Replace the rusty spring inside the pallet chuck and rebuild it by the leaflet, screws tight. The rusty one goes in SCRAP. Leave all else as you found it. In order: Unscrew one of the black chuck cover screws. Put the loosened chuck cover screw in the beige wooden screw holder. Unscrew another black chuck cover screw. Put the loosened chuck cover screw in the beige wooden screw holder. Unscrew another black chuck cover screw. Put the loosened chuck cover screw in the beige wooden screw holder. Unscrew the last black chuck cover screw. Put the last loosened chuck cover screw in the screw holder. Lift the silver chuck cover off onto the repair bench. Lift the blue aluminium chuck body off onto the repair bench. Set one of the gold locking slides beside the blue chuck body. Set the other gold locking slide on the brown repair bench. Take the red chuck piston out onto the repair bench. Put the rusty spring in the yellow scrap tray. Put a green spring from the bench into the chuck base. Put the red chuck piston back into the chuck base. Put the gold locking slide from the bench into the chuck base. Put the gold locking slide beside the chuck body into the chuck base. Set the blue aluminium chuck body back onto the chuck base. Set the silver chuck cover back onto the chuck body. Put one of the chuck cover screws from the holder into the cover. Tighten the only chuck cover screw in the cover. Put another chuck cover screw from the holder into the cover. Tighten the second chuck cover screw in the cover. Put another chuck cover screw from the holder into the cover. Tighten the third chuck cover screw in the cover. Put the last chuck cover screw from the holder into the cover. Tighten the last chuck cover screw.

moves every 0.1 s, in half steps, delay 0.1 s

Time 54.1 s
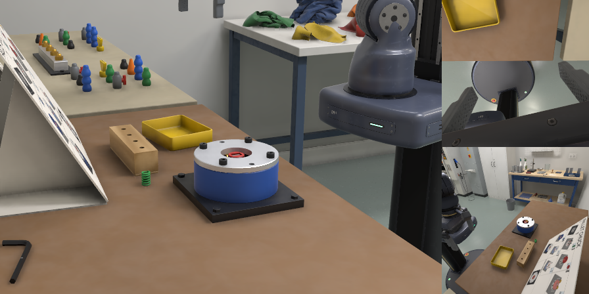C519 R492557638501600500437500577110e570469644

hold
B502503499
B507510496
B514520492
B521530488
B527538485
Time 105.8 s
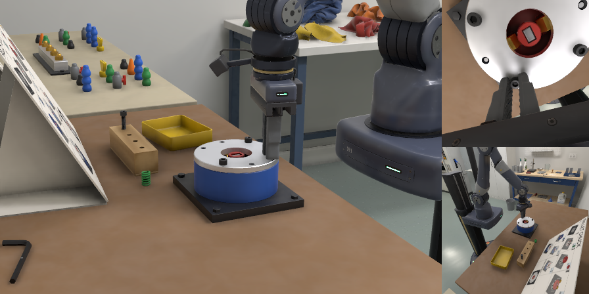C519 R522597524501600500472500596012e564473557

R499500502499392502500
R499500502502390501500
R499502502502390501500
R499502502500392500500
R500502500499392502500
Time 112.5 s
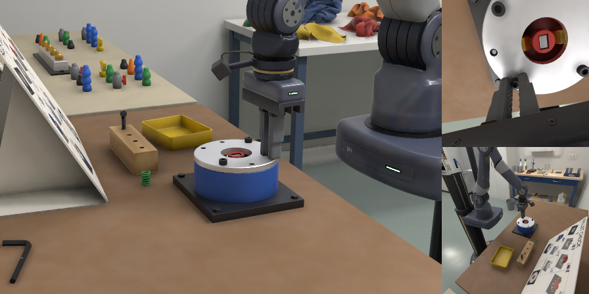C519 R522597524500600500443500582012e565473557

R499500502502392501500
R499500502500392500500
R499500502499390502500
R499500502499392502500
R499500502502390501500
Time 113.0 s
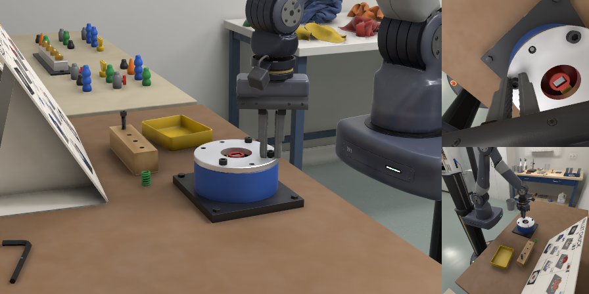C519 R522597524501600500400501493012e564473557

R499500502501392503500
R499502502499394502500
R500502500500392500500
R499502502500390500500
R499502502500392500500
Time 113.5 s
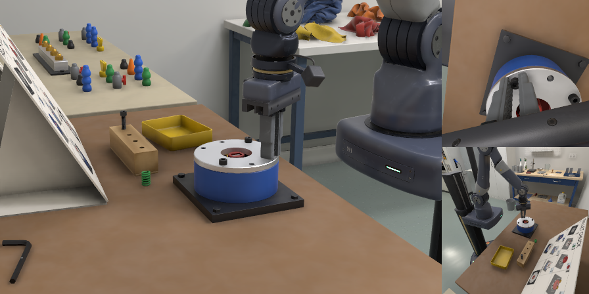C519 R522597524501600500456501410012e564473557

R499502502499390502500
R499502502499406502510
R499502502500482500508
R502500501500566500500
R502498501500602500500
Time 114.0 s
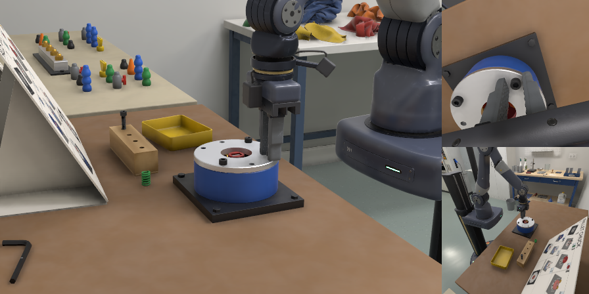C519 R522597524501600500528500404020e564473557

R500498500500608500500
R499500502500610500500
R501500503498612499500
R501500503498610499500
R499498502500610500500
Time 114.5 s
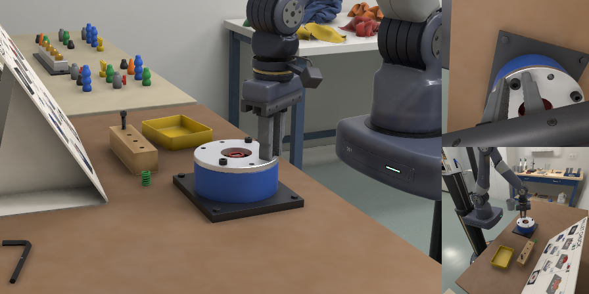C519 R522597524500600500433500425020e564473557

R500498500500608500500
R500500500498608499500
R501500503498608499500
R501500503501608498500
R500498500501610498500
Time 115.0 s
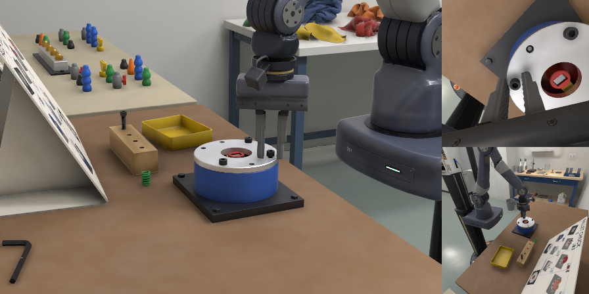C519 R522597524500600500402500520020e565473557

R500500500500610500500
R499500502500608500500
R501500503498608499500
R501498503498610499500
R501498503500608500500
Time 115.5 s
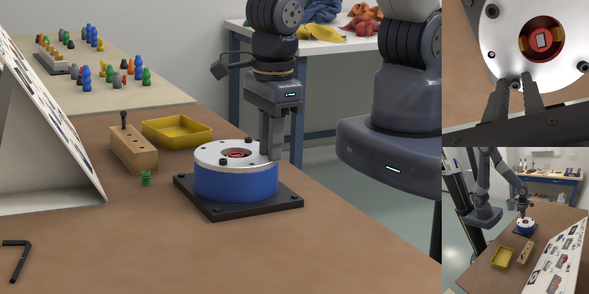C519 R522597524500600500469500595020e564473557

R500500500500608500500
R500500500498610499500
R499498502498610499500
R499498502500608500500
R500500500500608500500
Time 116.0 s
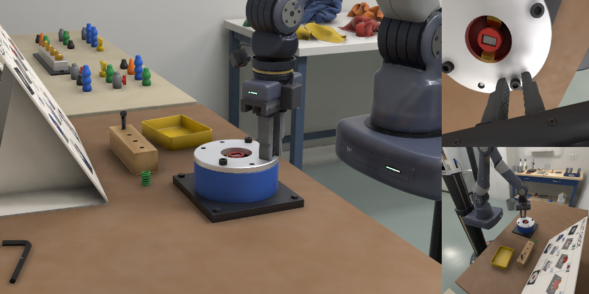C519 R522597524501600500567500575020e564473557

R502500501500608500500
R501500503500610500500
R499500502498610499500
R499500502498610499500
R502498501500602500500
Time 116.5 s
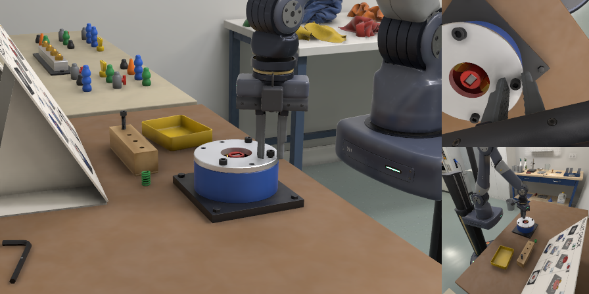C519 R522597524500600500598500481020e564473557

R502498501500562500500
R499500502500520500500
R499500502
R500498500500500500480
hold
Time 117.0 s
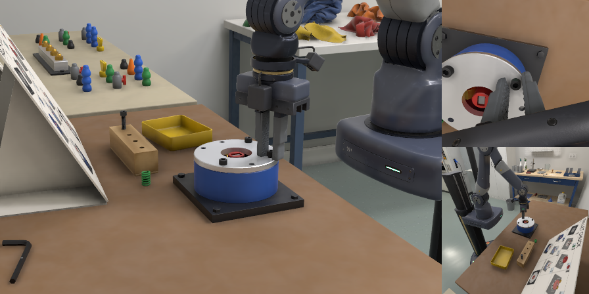C519 R522597524500600500577500437020e564473557

hold
R501500503
hold
hold
R501500503500454500500
R501500503500408500500
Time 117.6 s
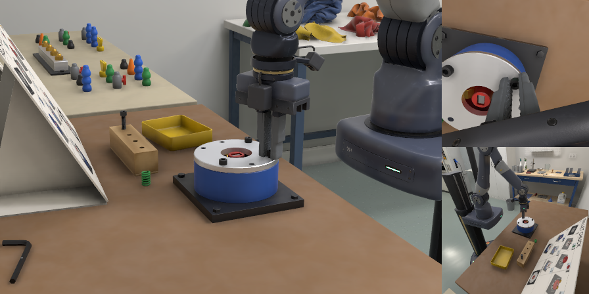C519 R522597524500600500577500437012e564473557

R501500503500392500500
R501500503500390500500
R499500502500390500500
R499500502499392502500
R499500502499392502500
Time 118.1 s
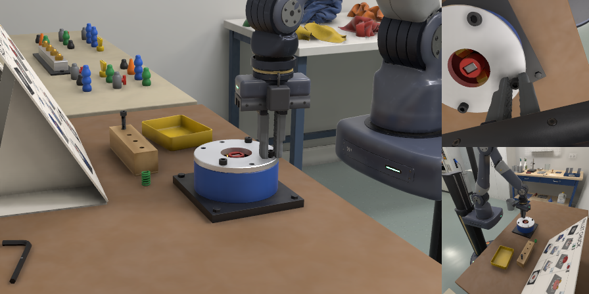C519 R522597524501600500596499528012e564473557

R499500502502392501500
R499500502502392501500
R499500502499390502500
R499500502500390500500
R499500502500390500500
